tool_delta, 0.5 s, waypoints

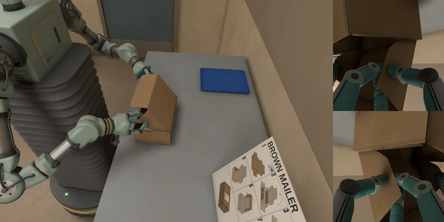R -91 663 587, 77 39 50, -36 -38 85, 8, tips 0 -10 145, 9 5 148, 5 16 143. L -56 664 820, 61 39 -69, 59 35 73, 6, tips 0 9 144, 7 -5 147, 3 -14 143. Base. Camera 802, 0 72 70, 100 0 0

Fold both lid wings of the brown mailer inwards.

R505499506497501499492t500511495i486492490m503479495 L506498506504502498494t500496500i492505495m495514500 B500500500
